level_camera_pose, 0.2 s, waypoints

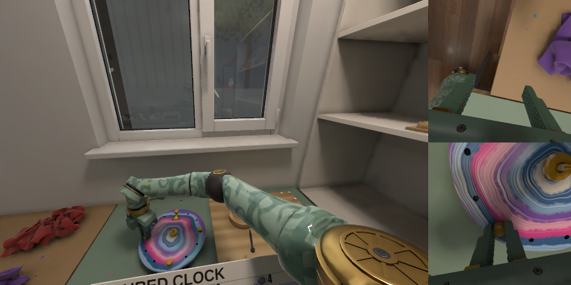R -262 520 390, 0 100 0, 87 0 -50, 17. L -566 393 -1, 0 100 -1, -17 1 99, 70. Base. Camera 575, 0 35 94, 100 0 0
R435630347500600500587500450017 L358598250500600499483501599070 B500500500

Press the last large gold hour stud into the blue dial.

R434630348501600501587500450009 L358598250501600500483500599070
